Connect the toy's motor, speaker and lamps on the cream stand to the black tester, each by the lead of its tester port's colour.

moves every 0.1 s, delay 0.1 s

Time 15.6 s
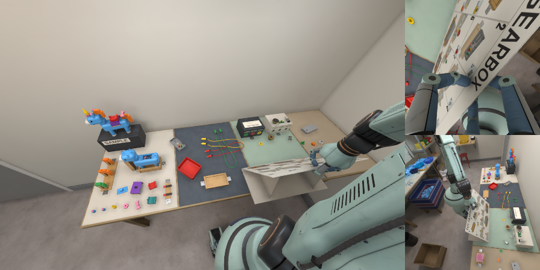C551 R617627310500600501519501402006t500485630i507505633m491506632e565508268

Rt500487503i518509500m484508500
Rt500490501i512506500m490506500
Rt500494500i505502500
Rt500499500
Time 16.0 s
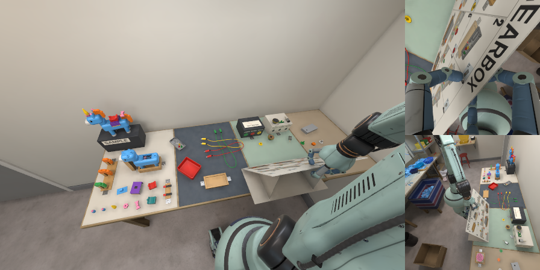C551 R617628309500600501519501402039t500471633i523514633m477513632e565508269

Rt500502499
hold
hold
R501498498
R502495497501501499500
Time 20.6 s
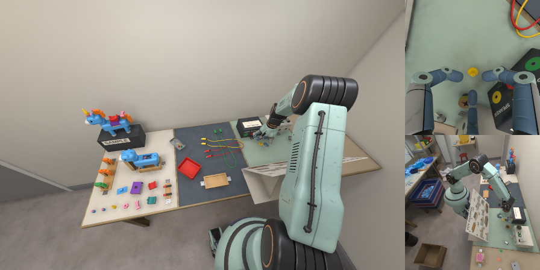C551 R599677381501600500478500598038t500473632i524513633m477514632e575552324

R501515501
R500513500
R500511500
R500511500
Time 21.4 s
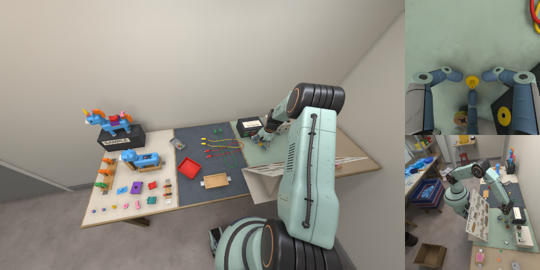C551 R599686381501600500478500598038t500473632i524513632m477514632e576558327

Rt500505501i496498501m504498501
hold
hold
Rt500503500i496498500m504497500
Rt500503500i496498500m504497500
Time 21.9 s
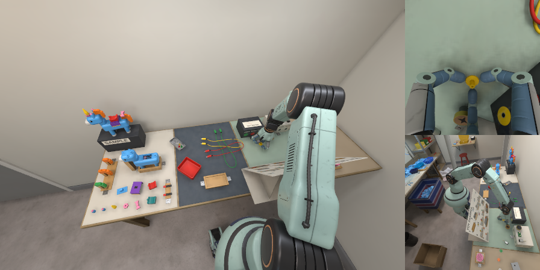C551 R599685381501600500478500598030t500477633i520511632m480512633e576558327

Ri496498500m504497500
Rt500503500i496498500m504498500
Rt500503500i496498500m504498500
Rt500504500i496498500m504498500
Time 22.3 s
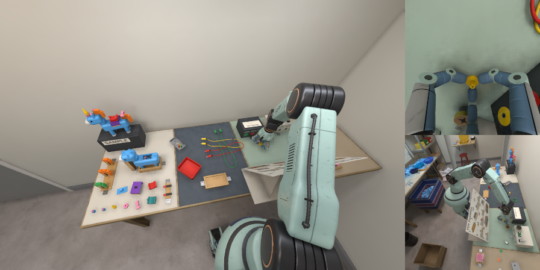C551 R599685381501600500478500598021t500481632i516509632m484509632e576558327

Rt500504500i496498500m504498500
Rt500499500i499500500m501500500
Rt500501498i497498497m503498497
Rt500502498i496498497m504498497
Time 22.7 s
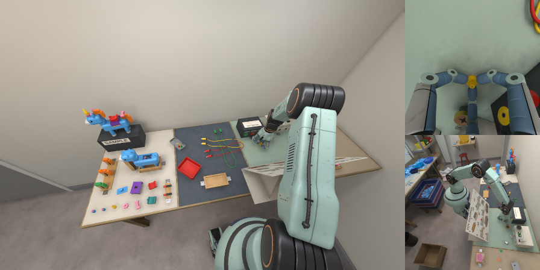C551 R599685381501600500478500598018t500482632i514508632m486508632e576558327

hold
hold
R500500499
R500498499
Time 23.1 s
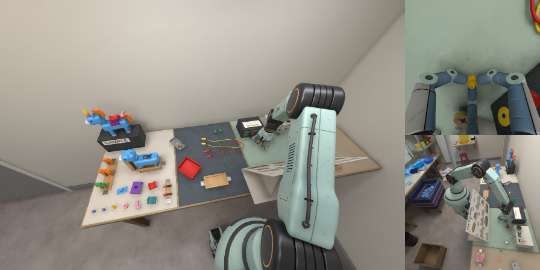C551 R599685381501600500478500598017t500482632i514508632m486508632e576558327

R500494499
R500489500t500503499i496497498m504497498
R500482500t500504498i495497497m505497497
R500475500
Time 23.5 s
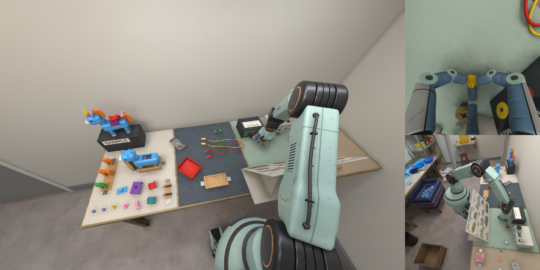C551 R599681381501600500478500598017t500482632i514508632m487508632e576555326

R500469500i494497496m506496496
R499466500
R499466501
R499467504
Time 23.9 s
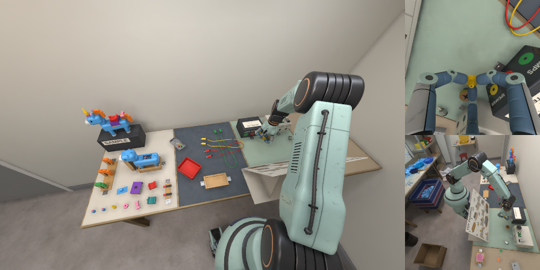C551 R599666381501600500478500598017t500482632i514508632m487508632e574546321

R497473512
R494477522
R491487530
R490493537
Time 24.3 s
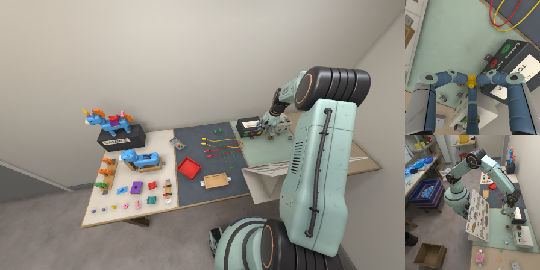C551 R596656390501600500478500598017t500482632i514508632m487508632e571546321

R489499540
R489504538
R491510534
R492514528
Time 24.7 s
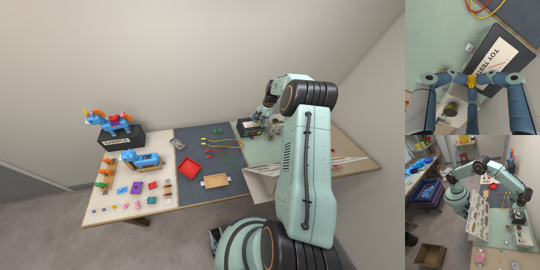C551 R592658406501600499478501598017t500482632i514508632m487508632e570560330

R495516518
R497516509
R499513503
R500510500
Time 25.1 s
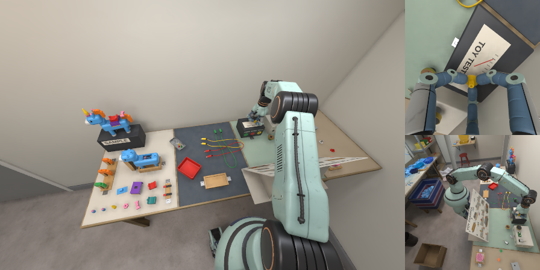C551 R590664411501600500478501598017t500482632i514508632m486508632e570569333

R500507500
R500508500i495496497m505496497
hold
Rt500503499i496496498m505497498
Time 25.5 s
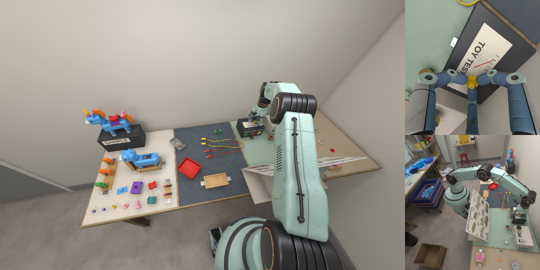C551 R590664412501600500478500598017t500482631i515508631m486507631e570569334

Rt500502500i497498499m503499499
hold
R500501501500500500500
hold
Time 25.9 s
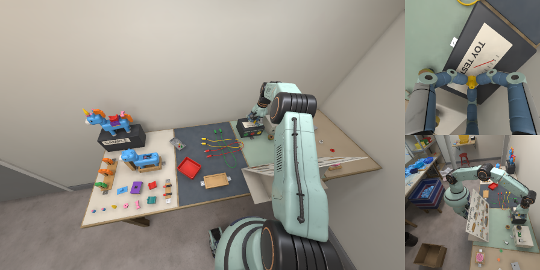C551 R590664412501600500478500598017t500482631i515507631m486507631e570569333

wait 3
R500500500
hold
hold
Rt500503498i496498498m504498498
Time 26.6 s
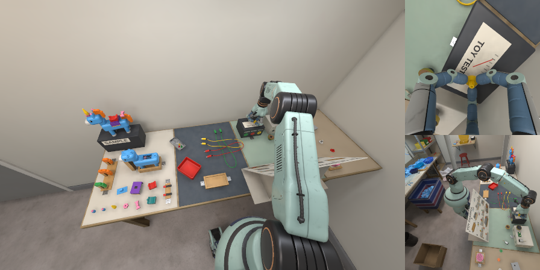C551 R590664412501600500478500598017t500482632i514507632m486507632e569569333

hold
Rt500501499i499499499m501499499
Rt500499500i501500500m499500500
Rt500496500i503502500m497502500
Rt500494500i505503500m495503500
Rt500492501i508505501m491506501
Rt500494501i507505501
hold
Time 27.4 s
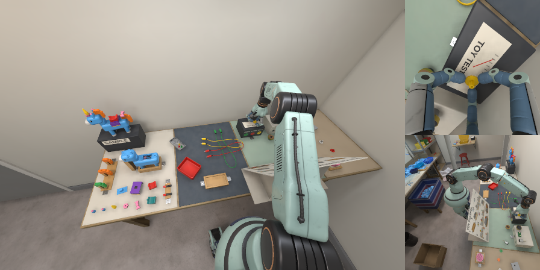C551 R590664412501600500478500598031t500475632i520511632m480511632e569569333

hold
Ri502502500
Rm499501500
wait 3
R500502499i500500501
R500502498
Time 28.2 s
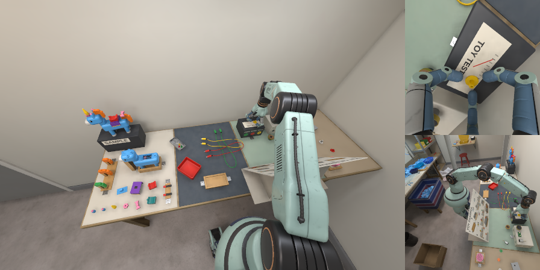C551 R590664412501600500478500598039t500473632i524514632m476514632e569569333

R500496498500500501500i500499501
R498490498501500501500t500505501i496497501m504498501
R492485497502499502500t500505500
R484485495501498504500i495497500m504497500
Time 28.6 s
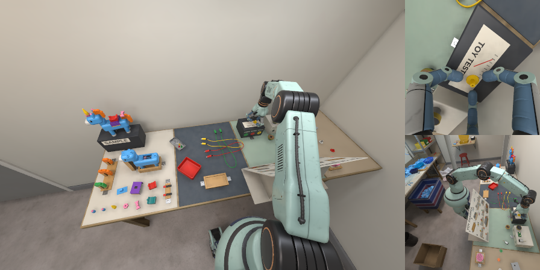C551 R589661411500600502478498598035t500475633i522513633m477513633e569564331

R474489494501497506500t500499499i499499499m501499499
R466494492502496508500t500501499i497498498m503498498
R459499489502496511500t500502500i498499500m502499500
R452503486502496512500t500500499i497499499m502499499
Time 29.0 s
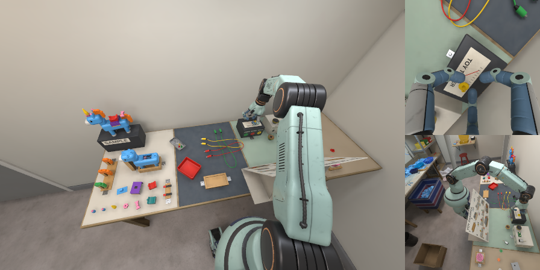C551 R577657408490599504474493596028t500477632i519511632m481511632e565556329

R449505486502496512500t500502501i499500501m501499501
R447505486502496512500t500501500i498499499m502499499
R447505486502497512500i501500501m500500501
R448505486502497511500
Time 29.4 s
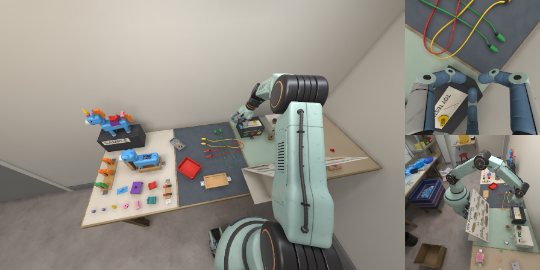C551 R553659402472596506470485594024t500479632i517510632m483510632e559550326

R448506486502497510500
R449508486502497509500
R449511487502498509500t500500501
R451515488502499508500
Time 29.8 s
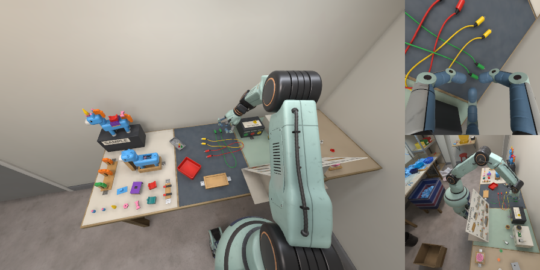C551 R530662396459591508468478592025t500479632i518510633m482510633e551549326

R458520489501499506500
R463524490501499505500
R470525493500499504500
R477525495
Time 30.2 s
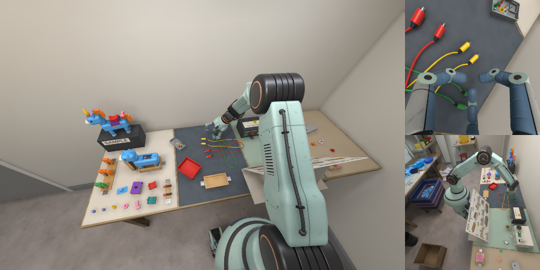C551 R512671391451587508469474591025t500479633i518510633m482510633e544554328

R486521498
R492516499499500501500
R497510500
R499506500
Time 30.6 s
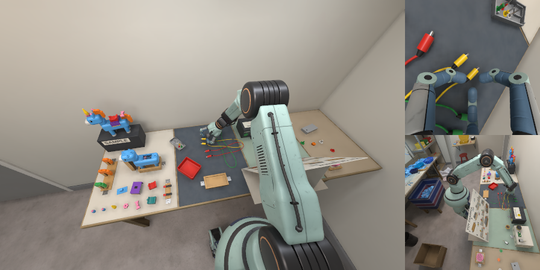C551 R506680390449586507469474592025t500479633i518510633m482510633e542559331

hold
hold
hold
R500500501500503500500
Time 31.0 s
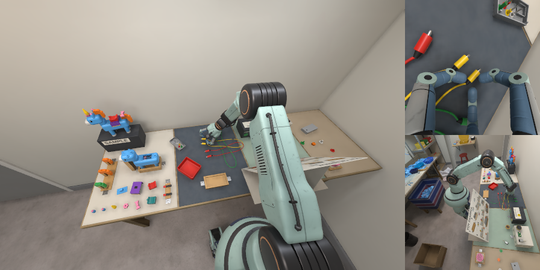C551 R506681391449586507469474592025t500479633i518510633m482510633e542560331

R500501502500507500500
R499503502500509500500
R499505501500510500500
R500508501500507500500
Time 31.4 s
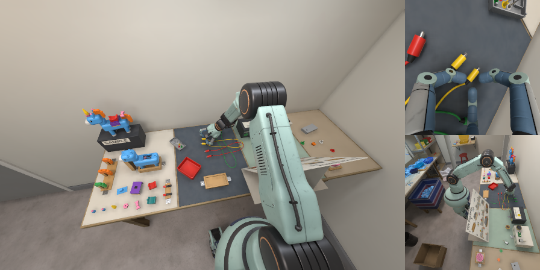C551 R505682391450586513481474595025t500479633i518510633m482510633e541559330

R500509501
R499510500
R498511500501500500500t500504501i495498500m504497500
hold
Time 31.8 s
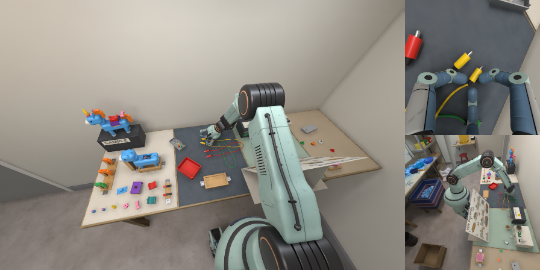C551 R506684392451586514483474595023t500481632i517510633m484510632e541560331

Ri495497500m503497501
Rt500504501i500499500m504497501
Rt500504500m504497500
Rt500504500m504497500
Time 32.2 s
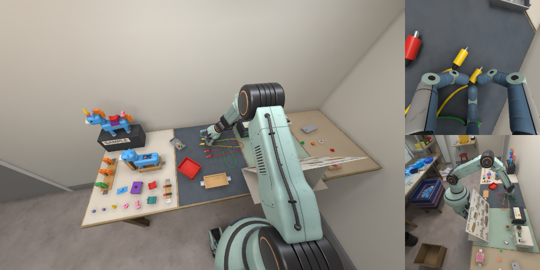C551 R506684392451586515483474595014t500486632i515508632m488507633e541560332

Rt500504500m504497500
Rt500504500i500501501m500499500
Rt500501499i497498499m503498498
Rt500503498i495497498m505496496
hold
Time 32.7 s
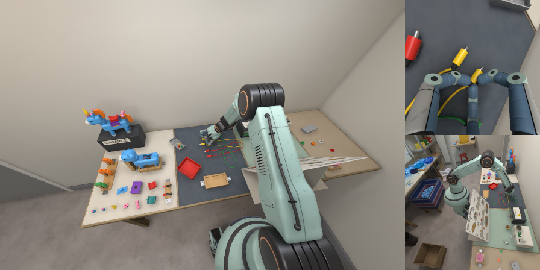C551 R506684392451586515483474595012t500488632i516509632m491507632e541560332

R499500501m504496497
R499495501
R499490501i497498499
R499488500t500504498i497498499m505496497
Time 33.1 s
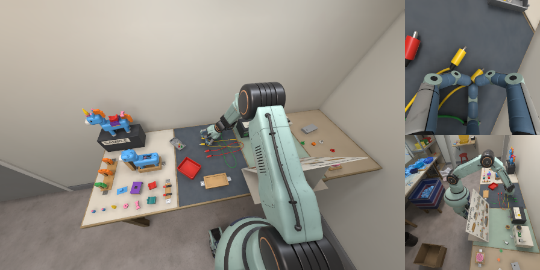C551 R506682392451586515483474595007t500488632i511506630m492506632e541559330

R500489500t500505497i496498498m506496495
R500490500m506495495
R500493500t500505497m507495495
R500496500i498499500
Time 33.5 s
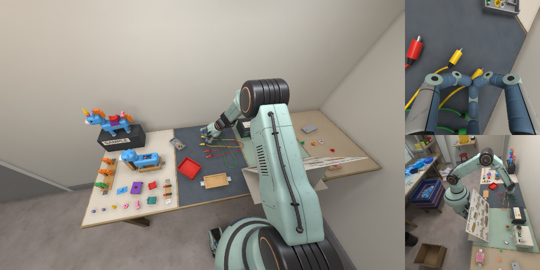C551 R505678392451586515483474595003t500490632i508504628m492507632e541556329

Rt500503499i501501502m504496497
Rm504495497
Rt500503498i501500501m505495496
Rt500504498i499499500m506494495
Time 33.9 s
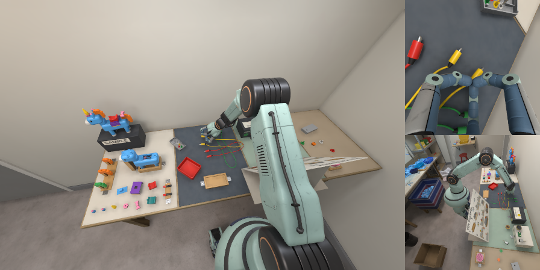C551 R506678392451586515483474595003t500490632i508505629m493507633e541555329

Rt500505497i498499499m507494494
R504497499499502500500
R509493497499503501500t500504498i499500500m506494495
R517489495498505501500t500505498m507493495
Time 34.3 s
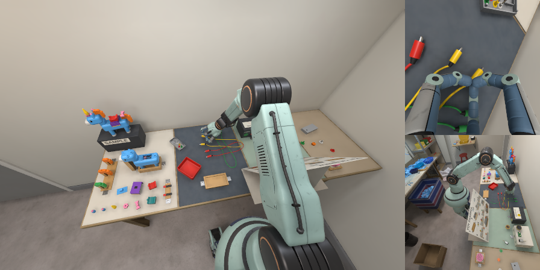C551 R507676391451586515485474595002t500490632i507504629m493507633e542554328

R525486494497508502500t500505497i498499499m507493494
R533485492496511502500t500504498i500500501m505494496
R541486490495514502500
R548489489494515503500
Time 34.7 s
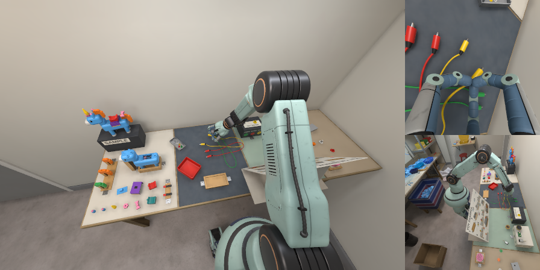C551 R521670388451585519501479598002t500491633i507504630m493507634e550547324

R552493488493517503500m506494495
R553498488493517503500t500505497i498499499m507493494
R553500488494517503500t500506496i497499498m508493493
R553500490495518503500
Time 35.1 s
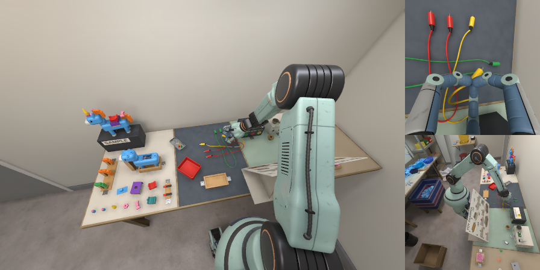C551 R544668383452585523527489596002t500491633i507504630m493507634e563543321

R554500492495518504500
R553501495496517504500
R554502498497518503500
R555501501498518503500
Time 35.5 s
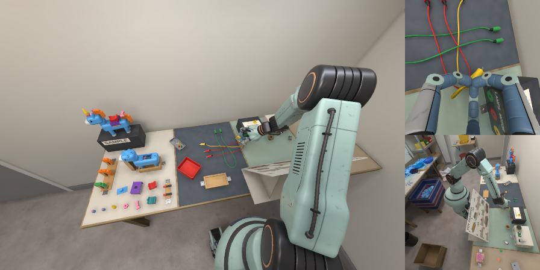C551 R568668380454583531553497585002t500491633i506504629m493507634e576543318

R555501503500516503500
R555502504501516502500
R553502505501515502500
R555501505501515502500
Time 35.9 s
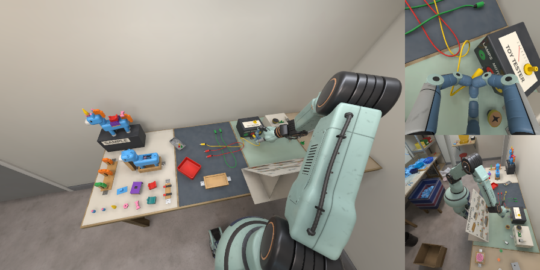C551 R592669382459581542572500570002t500491633i506504629m493507634e588547315

R554501505502515502500
R551503505503514502500t500506496m509492493
R549504505503512502500m508492493
R542507505502510501500
